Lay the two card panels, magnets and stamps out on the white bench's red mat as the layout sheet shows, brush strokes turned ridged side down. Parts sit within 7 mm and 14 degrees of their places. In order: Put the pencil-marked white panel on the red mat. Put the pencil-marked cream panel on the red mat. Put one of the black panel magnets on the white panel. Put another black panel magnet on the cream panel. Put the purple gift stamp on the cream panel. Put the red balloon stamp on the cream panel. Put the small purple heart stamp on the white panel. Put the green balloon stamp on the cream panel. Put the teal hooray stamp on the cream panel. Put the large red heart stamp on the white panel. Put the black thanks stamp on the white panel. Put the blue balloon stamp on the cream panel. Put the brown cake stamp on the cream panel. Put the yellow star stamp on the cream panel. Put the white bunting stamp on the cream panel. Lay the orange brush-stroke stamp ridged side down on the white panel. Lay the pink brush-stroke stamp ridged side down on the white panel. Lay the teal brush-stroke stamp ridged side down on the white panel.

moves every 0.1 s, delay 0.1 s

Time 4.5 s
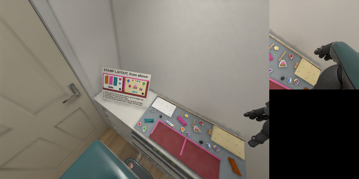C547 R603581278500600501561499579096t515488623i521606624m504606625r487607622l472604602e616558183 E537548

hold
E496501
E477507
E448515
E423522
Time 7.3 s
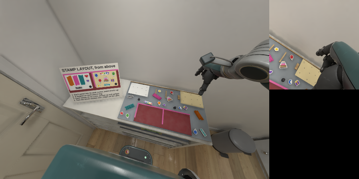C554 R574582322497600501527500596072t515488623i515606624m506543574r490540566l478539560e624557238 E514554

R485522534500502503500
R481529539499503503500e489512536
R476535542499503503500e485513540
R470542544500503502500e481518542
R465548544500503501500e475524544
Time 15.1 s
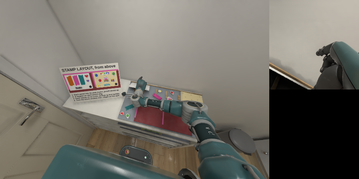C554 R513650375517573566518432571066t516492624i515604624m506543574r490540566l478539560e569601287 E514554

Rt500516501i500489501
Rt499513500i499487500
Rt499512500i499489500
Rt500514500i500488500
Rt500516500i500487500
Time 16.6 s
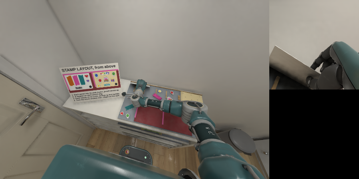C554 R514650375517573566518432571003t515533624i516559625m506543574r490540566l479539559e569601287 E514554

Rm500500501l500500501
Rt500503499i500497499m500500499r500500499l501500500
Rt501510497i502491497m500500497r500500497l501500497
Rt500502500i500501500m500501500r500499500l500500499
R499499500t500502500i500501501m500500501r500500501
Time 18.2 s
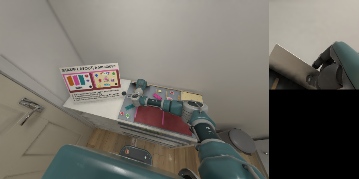C554 R514649376517573566518432571000t515535625i517555626m506543574r490540566l478539560e570601288 E514554

R499498499t501509498i501494498m500500499r500500499l501500499
R498495497t501515496i502490495m500500497r500500497l501500497
R497490494500500500500t502519494i503487494
R497485491497500501500m500500497r500500497l501500497e507491503
R497483490495500501500i501488494m500500497r500500497l501501497
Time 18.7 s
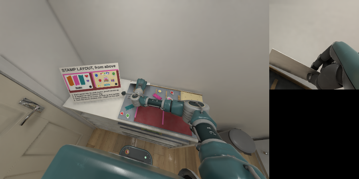C554 R513646374516575565519433572000t516539624i520549624m506544571r490540563l479539557e571599288 E514554

R497489493t501515494m500500497r500500497
R497496496m500500497r500500497l500500498
Ri502488495m500500497r500500497l500500498
hold
R500498498499500500500t503515494m500500497r500501498l500501498
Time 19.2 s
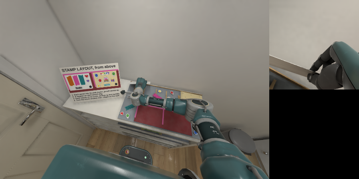C554 R513643372516577562519436574000t514539624i517549624m506544567r491540558l479540553e573598288 E514554

R503490490497501501500
R507482479495502502500m500500497l500501499
R512482466492503503500r499501499l500501499e524492492
R515487456490503504500e527494488
R517491451489504505500e528497484
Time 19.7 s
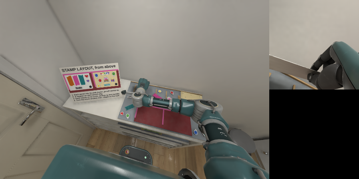C554 R517637359514584553525445580000t515539624i517549624m506544564r490541557l478541551e582595285 E514554

R518495449488505506500m500501499r500502499e526500481
R518498448487505506500e525500479
R518500448487505506500e524501477
R517502450488505506500e523502476
R516505454489505506500e521502476
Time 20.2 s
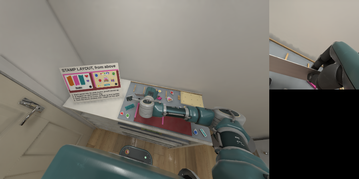C554 R527637332508594533537466587000t515539624i517549624m506545563r490543556l478541551e595595274 E514554

R513509463491504505500e516502479
R508513473493503503500
R503515486
R500515495
R499509500
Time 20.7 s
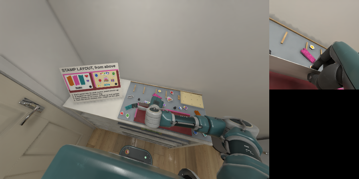C554 R531643320504597524542477588000t515539624i517549624m506545563r490543556l478541551e600597266 E514554

hold
R499500499
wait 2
R499500499501501500500
R499503498508503499500
R499506496514504498500
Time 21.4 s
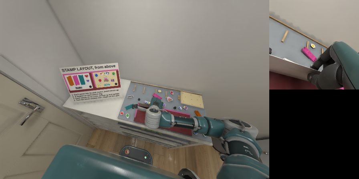C554 R531644320504597525543476587000t515539624i517549624m506545563r490543556l478541551e599599265 E514554

R498506495512503498500
R498505496507501499500
hold
hold
hold
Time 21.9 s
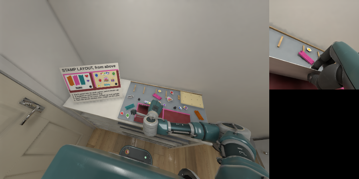C554 R531646320507592539545462581000t514539624i517549624m506545562r490543556l478541551e598602264 E514554

R500502501500503492500t503511496i501491496e490502510
R500503499499505486500t501504499i500497499
R498506494499505489500t499500500i500501500
R497509487t500499500i500502500
R497512482t500499500i500502500
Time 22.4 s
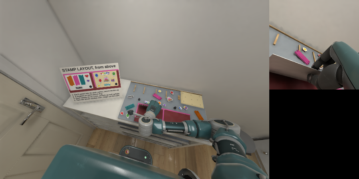C554 R531648317520590538545457579000t514537624i517550624m506545563r490543556l478541551e592606267 E514554

R496514482500500499500t500498499i499503500
R495517483t500495500i499508501m500500502r500499501l500499501e496508495
R494518485t500487500i498516501m500501504r500499502l501498503
R495518487t501485500i498520501m500499505r500498506l500498505e497511488
R496517488t501490500i499513500m500498507r500499504e498514482
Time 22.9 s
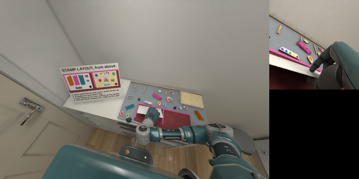C554 R529655310521590538544457578011t514528624i516562625m506546565r490542558l479540553e590611263 E514554

R497515490t501498500i500504500l500500502e499513482
R498512492t500502500i500498500m500500502r500498503l501500502e499510485
R497507492m500500502r500498503e499508488
R497503491m500500502r500499503e500507488
R497501491l500500502e500506488
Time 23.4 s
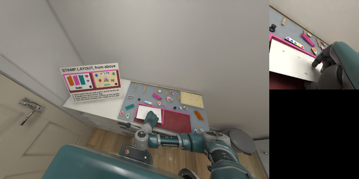C554 R528662305521590538544457579018t515524624i515570625m506543572r490539564l479539557e588617255 E514554

R497500490m500500502r500501501e500506488
R496500490r500501501l500500502e499506489
R496498490r500501501e499506489
R497495491e500505489
R498490493499500501500r500500501e502503489
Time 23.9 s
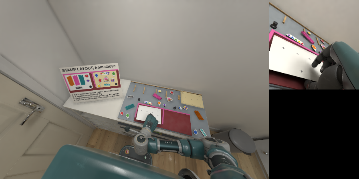C554 R527661300521590538545457579018t515524624i515570625m506543574r490540565l479539559e588620250 E514554

R499482497489500506500e506502484
R500477500481500510500e508500485
R500483501485499508500e506498492
R499493500
hold
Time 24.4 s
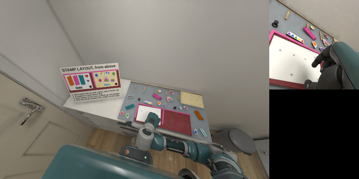C554 R527654299511598519548478585018t515524624i515570625m506543574r490540566l479539560e590620245 E514554

hold
R489504497495493503500t500505500i500496500
R480508495490486505500t500510500i500490500
R476510494487483505500t500508500
R477509495487484505500t501504499i501496499r500500499l500500499
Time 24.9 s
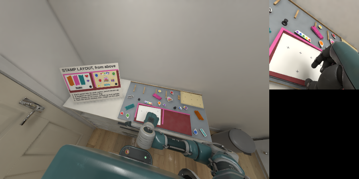C554 R521656297505599511537488592008t515530624i515564625m506543574r490540566l479539560e590619246 E514554

R484505496492490503500t500499500i500499500r499500500l501500500
R493501498497496501500t500502500i500498500
Rt500502501i500498501
Rt500503500
Rt500505499i501495499r500500499
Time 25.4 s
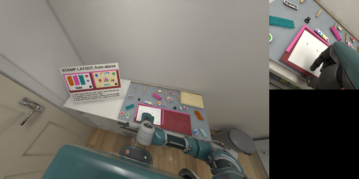C554 R516658296501600501525499597002t515534624i516559626m506543574r490540566l479539560e590619247 E514554

Rt500501500i500499500r501500500
R500501500t500504499i500495499
Rt500499501i500502501
Ri500502500
hold
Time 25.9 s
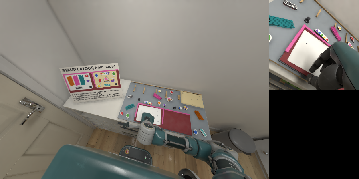C554 R516658296501600501525499597000t515536624i516556625m506543574r491540566l479539560e590619247 E514554

hold
R498507499e503499500
R498513498500500501500
R499513499
R499510499
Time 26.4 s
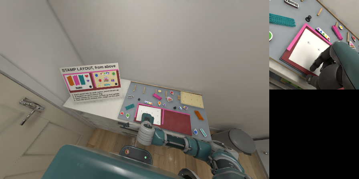C554 R516662296500600501525499597001t515535625i516558625m506543574r491540566l479539560e591619246 E514554

R499507499
R499505499
hold
hold
hold
